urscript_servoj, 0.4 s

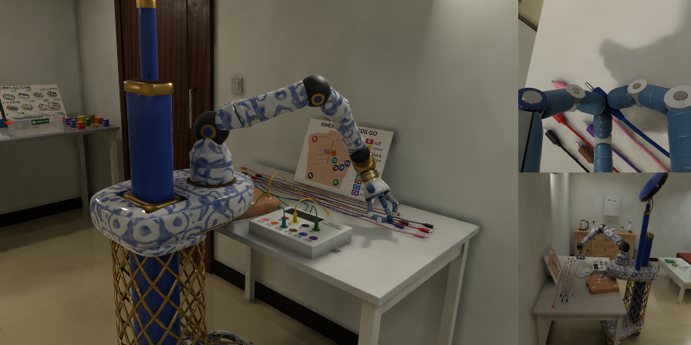R joints 51 63 30 88 -88 54 -54, 490 -412 49, -5 -58 -81, 9 81 -58, 8, tips 0 -9 130, 12 5 133, -13 6 133. Torso joints 590. Base. Camera -837 -1074 614, 69 67 -28, 70 -72 3
servoj([0.8965, 1.0918, 0.5279, 1.5305, -1.5369, 0.9450, -0.9465])
rq_move(241)
set_thumb([0.000, -0.009, 0.130])
set_index([0.012, 0.005, 0.133])
set_middle([-0.013, 0.006, 0.133])
set_torso([0.590])
set_base([0.000, 0.000, 0.0000])

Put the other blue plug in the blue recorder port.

servoj([0.9151, 1.0731, 0.5397, 1.5494, -1.5115, 0.9403, -0.9657])
rq_move(255)
set_thumb([0.000, -0.009, 0.131])
set_index([0.006, 0.003, 0.128])
set_middle([-0.008, 0.005, 0.129])
